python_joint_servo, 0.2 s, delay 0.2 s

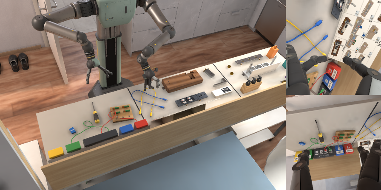R joints 109 74 -118 135 -54 -33 53, 516 -295 199, 62 6 -78, 1 100 9, 126, tips 0 -76 145, 23 101 130, 0 74 146, -23 101 130. L joints 69 18 -79 85 -72 -68 -21, 700 75 147, 74 18 -65, 61 24 76, 38, tips 0 33 130, 23 -101 131, 0 -23 131, -23 -103 129. Torso joints 844. Base. Camera 1737 -599 1558, -55 31 -77, 40 91 7
right.servo_j([1.905, 1.298, -2.057, 2.361, -0.937, -0.571, 0.926])
right.gripper.move(0.126)
right.move_thumb(0.000, -0.076, 0.145)
right.move_index(0.023, 0.101, 0.130)
right.move_middle(0.000, 0.074, 0.146)
right.move_ring(-0.023, 0.101, 0.130)
left.servo_j([1.210, 0.309, -1.371, 1.486, -1.260, -1.182, -0.363])
left.gripper.move(0.038)
left.move_thumb(0.000, 0.033, 0.130)
left.move_index(0.023, -0.101, 0.131)
left.move_middle(0.000, -0.023, 0.131)
left.move_ring(-0.023, -0.103, 0.129)
torso.move(0.844)
base.move(0.000, 0.000, 0.000)

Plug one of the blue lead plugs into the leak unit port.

right.move_index(0.023, 0.104, 0.129)
right.move_middle(0.000, 0.074, 0.147)
right.move_ring(-0.023, 0.102, 0.130)
left.servo_j([1.099, 0.259, -1.157, 1.330, -1.260, -1.273, -0.052])
left.gripper.move(0.025)
left.move_thumb(0.000, 0.022, 0.129)
left.move_index(0.023, -0.102, 0.129)
left.move_middle(0.000, -0.020, 0.131)
